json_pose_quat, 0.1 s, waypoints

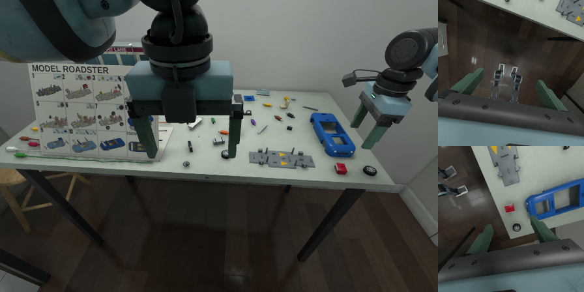R 621 -377 145, 1 1 -100, 99 -17 0, 79. L 430 42 267, 0 0 -100, 0 -100 0, 110. Base. Head 0 42. Camera 214 0 467, 74 0 -67, 0 -100 0
{"right": {"position": [0.621, -0.377, 0.145], "rotation": [0.001, -0.764, -0.646, -0.005], "gripper": 0.079}, "left": {"position": [0.430, 0.042, 0.267], "rotation": [0.000, 1.000, 0.000, 0.000], "gripper": 0.110}, "base": [0.000, 0.000, 0.000], "head": [0.002, 0.734]}

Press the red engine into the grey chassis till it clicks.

{"right": {"position": [0.621, -0.377, 0.117], "rotation": [0.001, -0.767, -0.642, -0.007], "gripper": 0.048}, "left": {"position": [0.430, 0.041, 0.267]}, "head": [-0.007, 0.733]}
